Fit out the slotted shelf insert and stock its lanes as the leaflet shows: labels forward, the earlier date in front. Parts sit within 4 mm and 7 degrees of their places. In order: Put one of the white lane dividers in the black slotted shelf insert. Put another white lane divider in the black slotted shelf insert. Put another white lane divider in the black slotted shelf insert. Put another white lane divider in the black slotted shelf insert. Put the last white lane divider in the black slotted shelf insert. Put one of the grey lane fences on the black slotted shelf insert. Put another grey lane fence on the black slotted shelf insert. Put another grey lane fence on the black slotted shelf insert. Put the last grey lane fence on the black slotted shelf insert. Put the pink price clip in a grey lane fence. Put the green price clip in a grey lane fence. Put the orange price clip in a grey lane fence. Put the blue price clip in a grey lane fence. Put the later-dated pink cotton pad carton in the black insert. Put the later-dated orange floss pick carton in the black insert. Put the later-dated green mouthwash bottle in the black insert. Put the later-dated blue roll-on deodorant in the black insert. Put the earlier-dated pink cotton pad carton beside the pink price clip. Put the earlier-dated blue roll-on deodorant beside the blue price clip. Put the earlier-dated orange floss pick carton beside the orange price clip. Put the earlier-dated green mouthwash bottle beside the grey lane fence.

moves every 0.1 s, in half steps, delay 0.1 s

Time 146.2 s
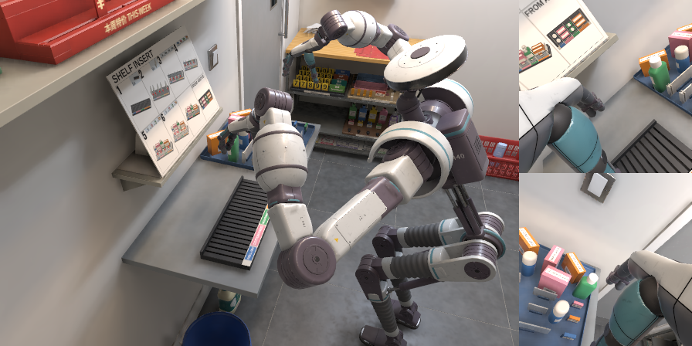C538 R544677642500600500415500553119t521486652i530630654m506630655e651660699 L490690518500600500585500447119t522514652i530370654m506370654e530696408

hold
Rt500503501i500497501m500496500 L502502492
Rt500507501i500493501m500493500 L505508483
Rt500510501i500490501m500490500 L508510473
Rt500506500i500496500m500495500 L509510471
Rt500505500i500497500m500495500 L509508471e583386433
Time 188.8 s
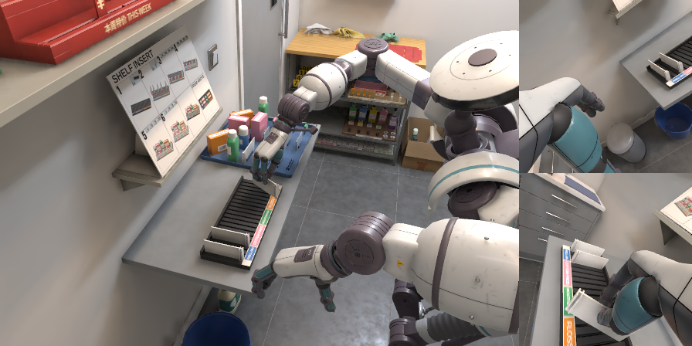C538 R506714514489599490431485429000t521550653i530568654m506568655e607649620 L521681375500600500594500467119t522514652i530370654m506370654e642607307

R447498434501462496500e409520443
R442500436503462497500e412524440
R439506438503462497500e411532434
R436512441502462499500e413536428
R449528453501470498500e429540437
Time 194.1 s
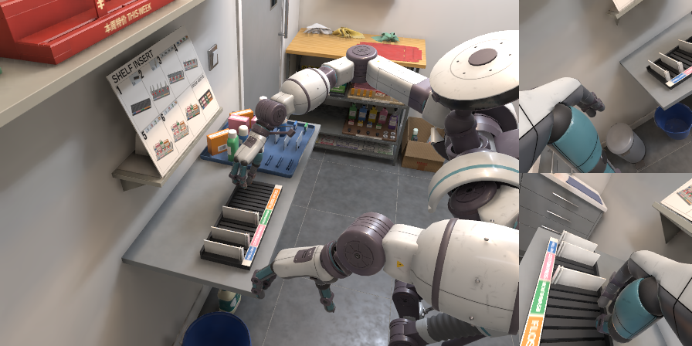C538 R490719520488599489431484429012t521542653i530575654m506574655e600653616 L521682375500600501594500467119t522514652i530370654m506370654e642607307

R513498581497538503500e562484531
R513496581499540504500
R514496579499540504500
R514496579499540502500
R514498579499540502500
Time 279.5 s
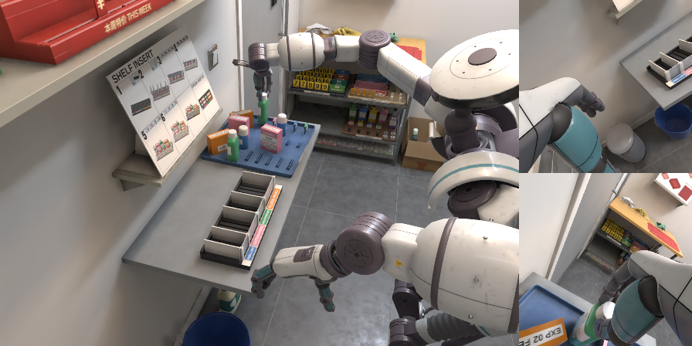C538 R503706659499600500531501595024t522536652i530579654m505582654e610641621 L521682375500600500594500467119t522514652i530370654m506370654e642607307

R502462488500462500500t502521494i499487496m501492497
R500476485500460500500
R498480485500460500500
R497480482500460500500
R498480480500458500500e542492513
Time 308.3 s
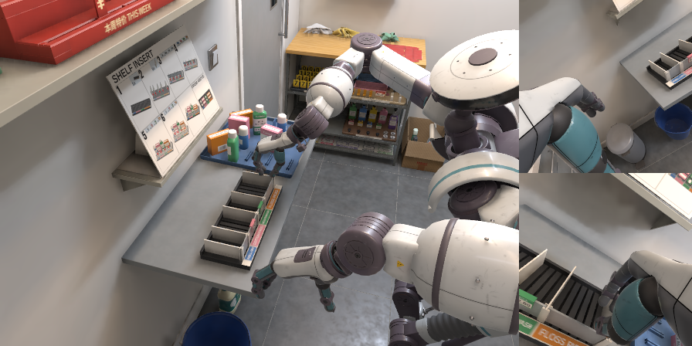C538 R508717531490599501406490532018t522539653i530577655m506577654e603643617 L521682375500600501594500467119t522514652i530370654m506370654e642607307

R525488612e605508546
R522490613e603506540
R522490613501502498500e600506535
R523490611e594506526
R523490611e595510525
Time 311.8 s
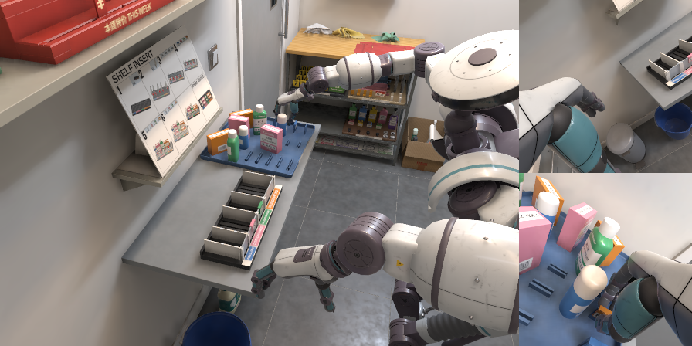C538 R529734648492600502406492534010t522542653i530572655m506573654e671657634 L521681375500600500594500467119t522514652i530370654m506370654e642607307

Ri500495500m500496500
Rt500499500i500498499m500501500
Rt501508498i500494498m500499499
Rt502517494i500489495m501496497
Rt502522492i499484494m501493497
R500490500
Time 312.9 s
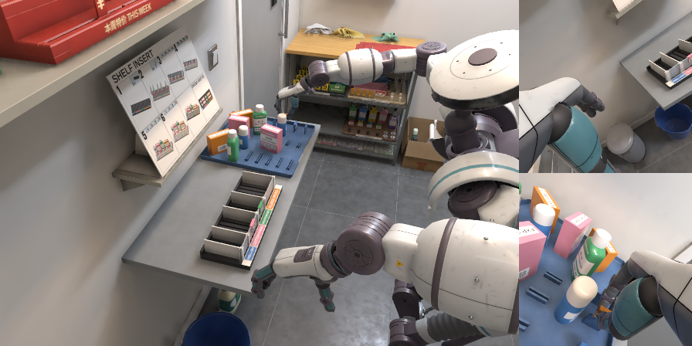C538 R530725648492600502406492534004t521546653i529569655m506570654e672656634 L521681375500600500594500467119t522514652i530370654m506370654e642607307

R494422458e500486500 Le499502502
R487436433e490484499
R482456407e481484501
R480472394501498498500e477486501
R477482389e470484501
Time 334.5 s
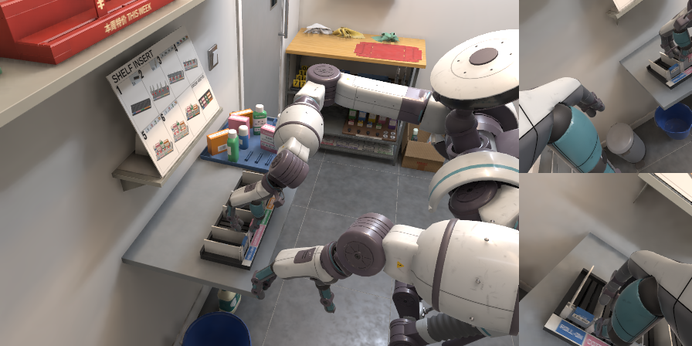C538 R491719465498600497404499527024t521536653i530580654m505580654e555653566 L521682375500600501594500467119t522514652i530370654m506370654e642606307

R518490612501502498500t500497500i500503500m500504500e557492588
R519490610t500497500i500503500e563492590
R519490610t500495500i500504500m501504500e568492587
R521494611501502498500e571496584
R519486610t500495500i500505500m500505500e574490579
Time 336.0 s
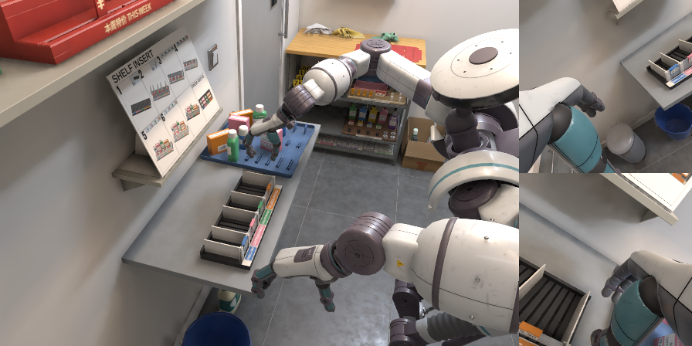C538 R504711549498600498405499531059t521518653i530598654m506598654e612650622 L521681375500600501594500467119t522514652i530370654m506370654e642606307

R514490613t501498500i500502500m500502500e581500531
R508490613500502500500t500495500i500505500m500505500e572500524
R499488613t500498500i500502500m500502500e561502519
R489490614t500496500i500504500m500504500e545500511
R478496613t500498500i500502500m500502500
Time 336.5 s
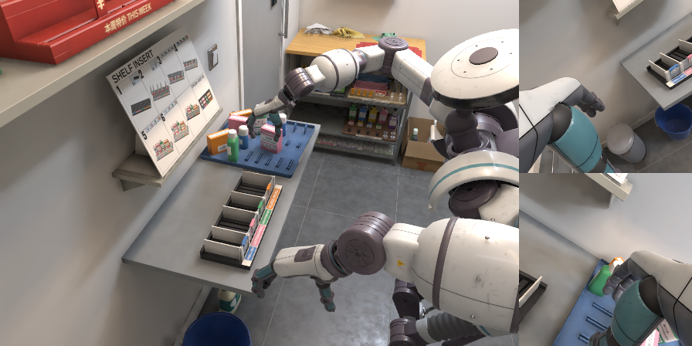C538 R506708577499600499405499532069t521514653i530603654m506603654e630650630 L521681375500600500594500467119t522514652i530370654m506370654e642606307

R465496609502502501500t500495500i500505500m500505500
R455498606t500498500i500502500m500502500
R447496601t500495500i500504500m500504500
R439496599t500498500i500502500m500502500e467500492
R436500595t500495500i500505500m500505500e457496489
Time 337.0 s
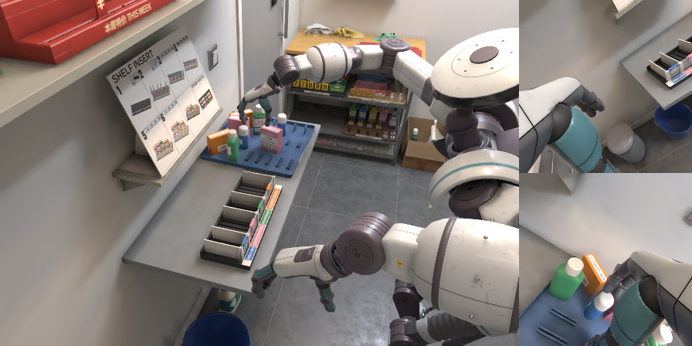C538 R495707604499600499405500532079t521508653i530608655m506608654e632652630 L521681375500600500594500467119t522514652i530370654m506370654e642606307

R432498592502502501500t500498500i500502500m500502500e452498486 Le500504500
R433496590t500495500i500505500m500505500e451498483
R441504576501502502500t500497500i500502500m500502500
R461526553t500495500i500504500m500504500
R479526529m500503500
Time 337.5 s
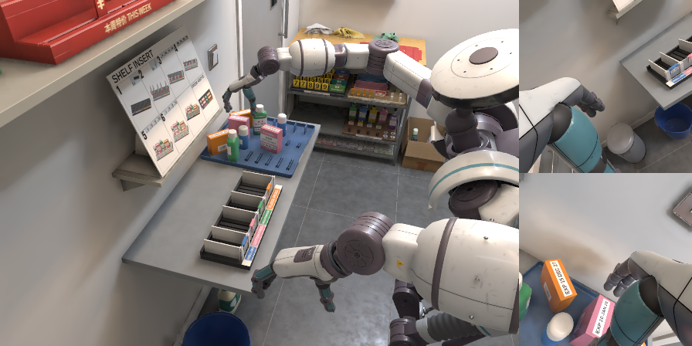C538 R479708625500600499406500533090t521503653i530613655m506613654e620651626 L521682375500600500594500467119t522514652i530370654m506370654e642606307

R491516510
hold
hold
hold
R501520498t500501500i500499500m500499500
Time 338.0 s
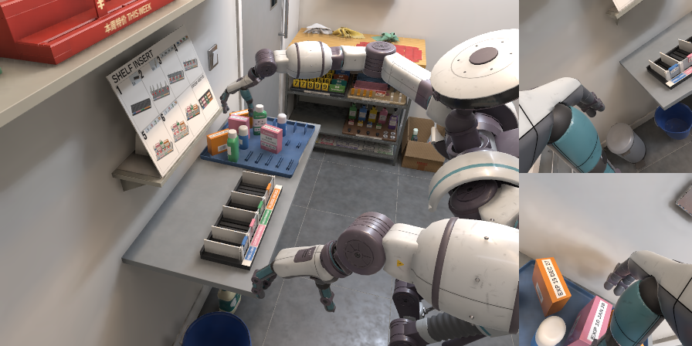C538 R477710628499600499406499534095t521500653i530615655m506616654e618653626 L521681375500600500594500467119t522514652i530370654m506370654e642606307

R501536498t500502500i500498500
R502544499t501508501i500495501m500497500
R500536500t500502500i500497500
R500528500t500503500i500496500m500495500
R500522500m500495500
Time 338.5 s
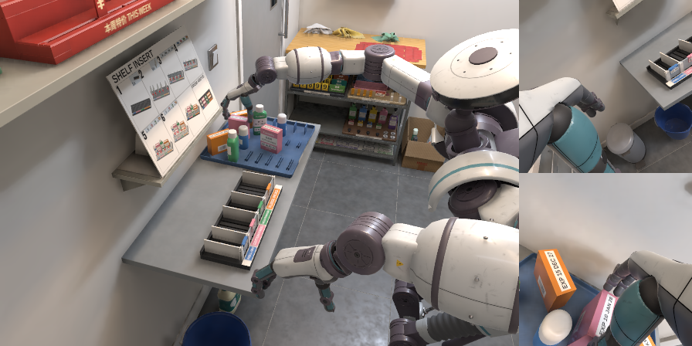C538 R477719627499600500406499534087t522504654i530611655m506613654e618656626 L521681375500600500594500467119t522514652i530370654m506370654e642606307

R500510500t500503500i500496500m500495500
R500504500i500496500m500495500
Rt500498500i500501500m500499500
Rt500505500i500498500m500499500
Rt500512500i500494500m500497500
Rt501517500i500490500m500495500
Rm500495499
R500488500t501516499i500488499m500493499e500490500
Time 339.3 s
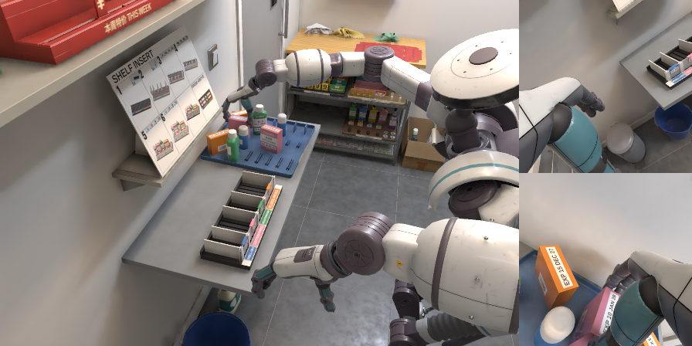C538 R478721627499600500406499534079t521508654i530607655m506608655e618658626 L521682375500600500594500467119t522514652i530370654m506370654e642606307

R500464500m500493499e502482501
R500436500e500470500
R501416498t500517500i499490500
R501404498
R502404499
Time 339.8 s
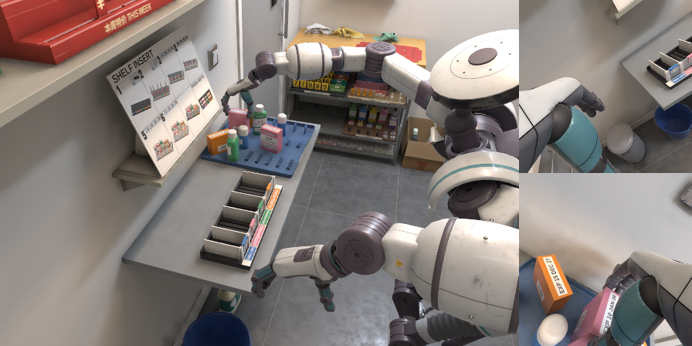C538 R478710627499600500406499534078t522508653i530605654m506606654e618653626 L521681375500600500594500467119t522514652i530370654m506370654e642607307

R507408490500502500500e504462499
R516410476500506500500e513458500
R531426453501512498500
R546450430501516498500
R553476414501518498500
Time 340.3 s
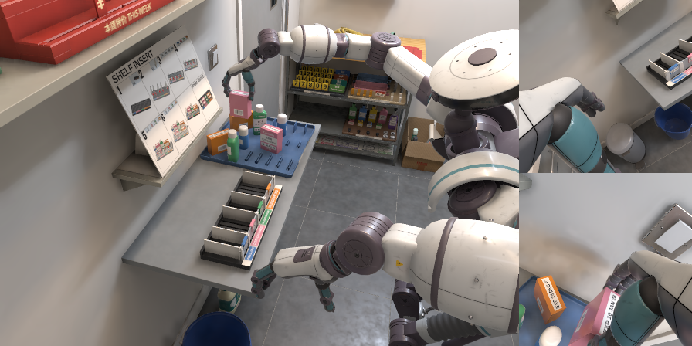C538 R481688623498600500407499538078t521508654i529606655m505606654e621644626 L521682375500600500594500467119t522514652i530370654m506370654e642607307

R557492409498520499500e529484507
R554502404499522498500 Le500498500
R549504400499524498500e499486498
R536500394499528498500e478488491
R527512391499530498500e458494485
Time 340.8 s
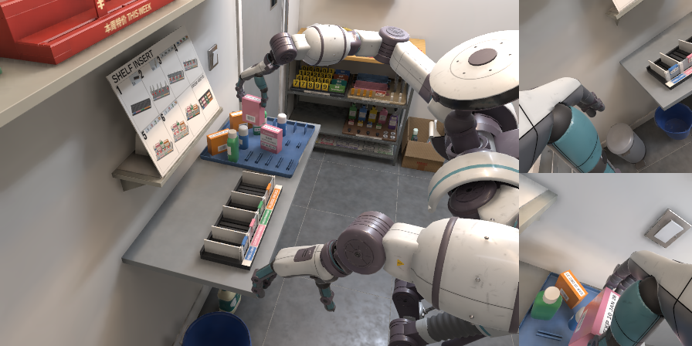C538 R495684600498600500416498554078t521508654i529606655m505606654e627640627 L521681375500600500594500467119t522514652i530370654m506370654e642606307

R509508386501532498500e437484475
R497510384501532498500e415478462
R485516385499534496500e398480450
R473510387499534498500e394478443
R467512390501534498500e387480432
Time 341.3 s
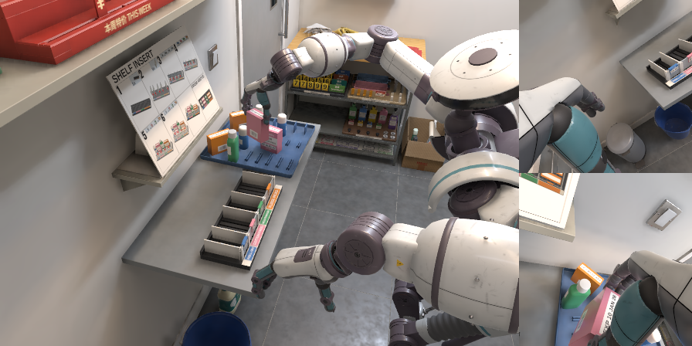C538 R498687573498600499434499575078t521508654i529606655m505606654e611636620 L521681375500600500594500467119t522514652i530370654m506370654e642607307

R465514389501534498500e385486423
R465512389501536498500e388486416
R467516390501536498500e399462407
R468510392501534498500e408428391
R470510393501534498500e418414379
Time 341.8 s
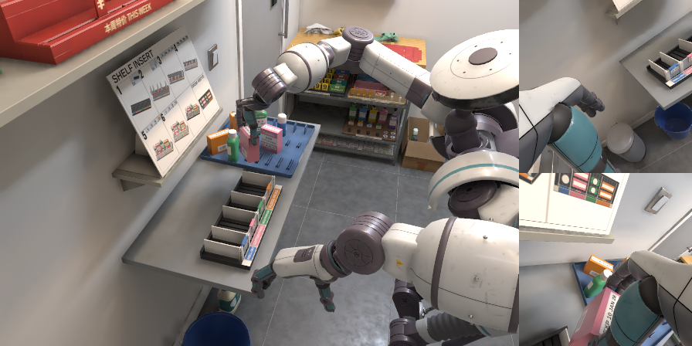C538 R490690545499600499460501591078t521508654i529606655m505606654e585631601 L521681375500600500594500467119t522514652i530370654m506370654e642606307

R470508391500534500500e424418371
R470510391502536501500e426448371
R470510393502534501500e431462368
R470514393500534500500e436484374
R470510393500534500500e440504380
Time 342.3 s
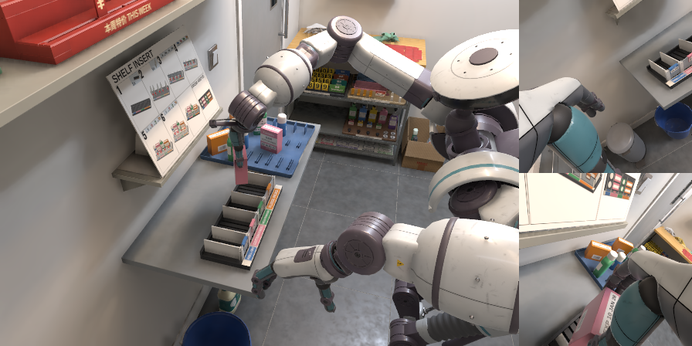C538 R483693518499600500489500599078t521508654i529606655m505606654e566615569 L521682375500600500594500467119t522514652i530370654m506370654e642606307

R473512389500534500500
R473512389500534500500
R473512389500534500500e446568396
R478520408500528500500e455576415
R486532437500518500500
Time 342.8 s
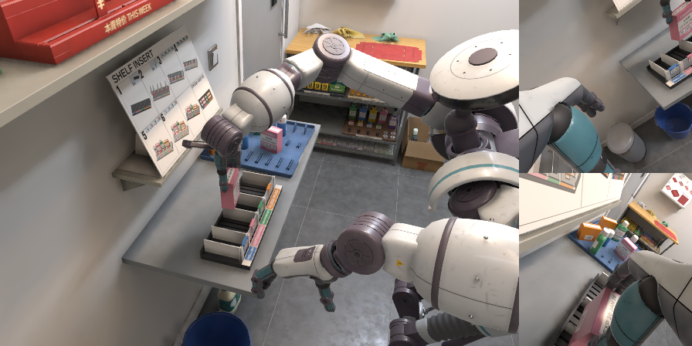C538 R476696490499600500520501598078t521508654i529606655m505606654e552622540 L521681375500600500594500467119t522514652i530370654m506370654e642606307

R492530470499510502500
R498516491
hold
R502500501500500500500
hold
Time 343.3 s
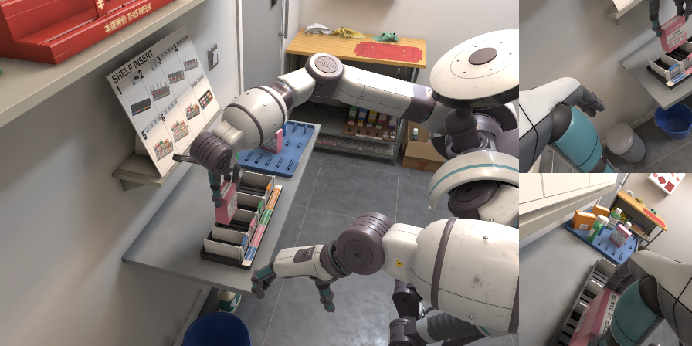C538 R474701482499600499529501596078t521508654i529606655m505606654e548631532 L521681375500600500594500467119t522514652i530370654m506370654e642606307

R499504498
R499522502e496524507
R499544504499498502500e493548517
R501562504t499516499i501490500
R499564502e493556510
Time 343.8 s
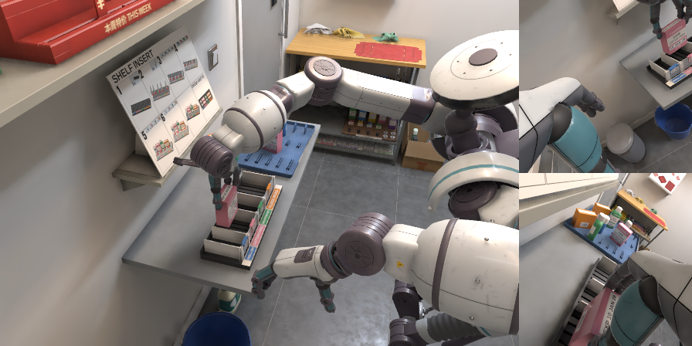C538 R474705482499600499529501596078t521508654i529606655m505606654e547636533 L521682375500600501594500467119t522514652i530370654m506370654e642607307

R500554500e494550506
R499538498t500512500i500493500m500496500e496542505
R500520500500500500500t500504500i500498500m500499500
R500510500t501500500i500501500m499500500
Rt501500500m500501500
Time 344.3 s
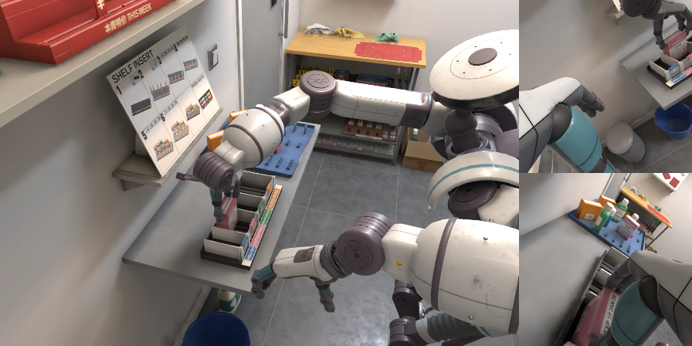C538 R474717482498600499528501596079t520507653i530606655m506607654e546646535 L521682375500600500594500467119t522514652i530370654m506370654e642607307

Rt501500500i500501500
Ri500501500m500501500
Rt500498500i500503500m500503500
Rt500494500i499509500m500508500
Rt500493500i499507500
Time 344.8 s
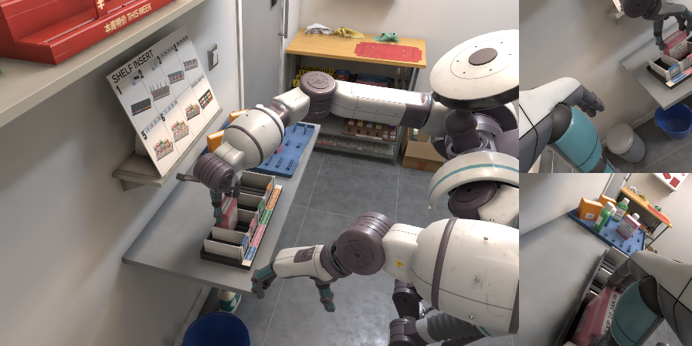C538 R474717482498600499528501596084t521505653i531608655m505609654e546647535 L521682375500600500594500467119t522514652i530370654m506370654e642607307

Rt500497500m500504500
R500488500
R500466500t501502500e502474499
R503448505500498500500e506460506
R508442515500492500500e510454522
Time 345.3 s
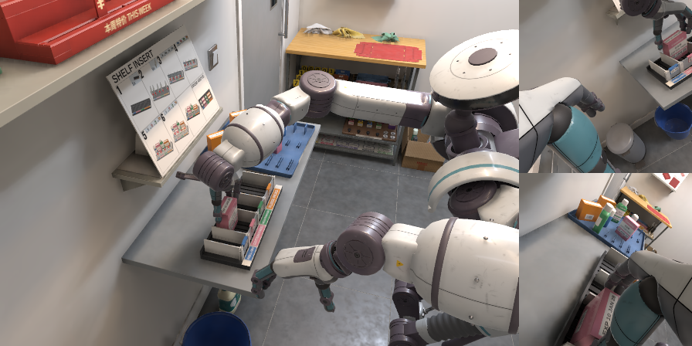C538 R474715482498600499528501596095t521500653i530615655m505615654e546645535 L521682375500600500594500467119t522514652i530370654m506370654e642607307

R518454537500484500500t500499500i500501500m500501500e520438544
R530472566500472500500e535410569
R538484587500464500500e548406590
R542486596501460498500t500499500e554430604
R543488592499458498500t500499500i500501500m500501500e557456609
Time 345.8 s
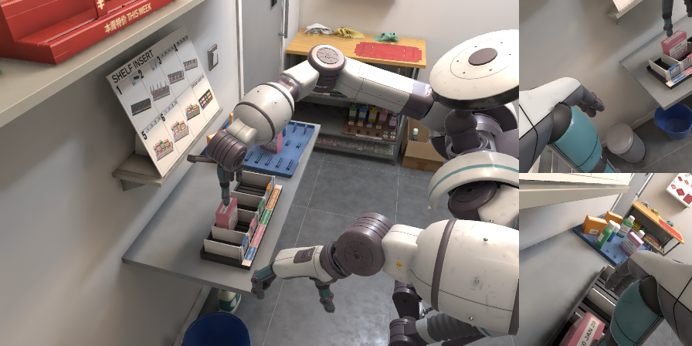C538 R479705493498600500511501599096t521500653i530616655m505616654e553627548 L521682375500600501594500467119t522514652i530370654m506370654e642606307

R542490588499458498500e561470610
R541490586500460500500t500499500i500502500m500502500e564474605
R543490586500460500500e570474601
R543488586500460500500t500499500
R543486586501460498500t500499500
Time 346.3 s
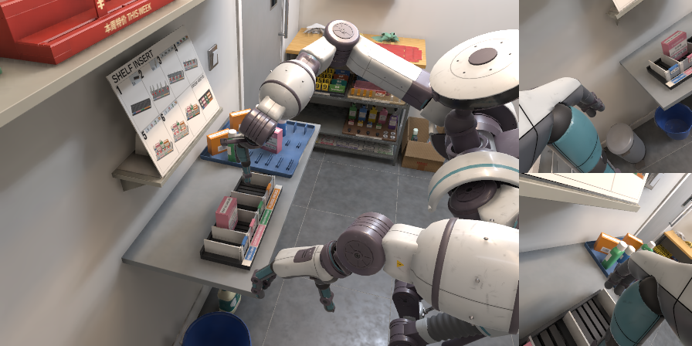C538 R489703516498600499474500597099t521498653i530618655m505618654e568618575 L521682375500600501594500467119t522514652i530370654m506370654e642607307

R543490586501460498500t500499500i500501500m500501500
R542490588500460500500t500499500e596494596
R540490589500460500500t500499500i500502500m500502500e603498594
R535488592500460500500i500501500e606510591
R528492594498460499500t500499500i500501500e608518585
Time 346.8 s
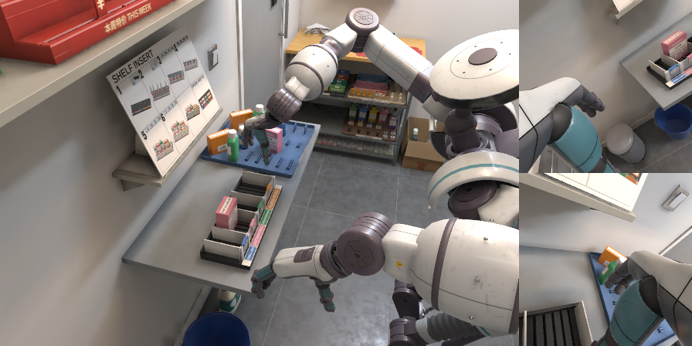C538 R499700538499600500442499582102t521497653i530620655m505619654e590616600 L521682375500600501594500467119t522514652i530370654m506370654e642607307

R520494598498460499500e607524576
R509494601500460500500t500499500i500501500m501501500e604528569
R502498605500460500500e599536561
R492498608499460502500t500498500i500501500m500502500e593538553
R485498612498460501500e583538544
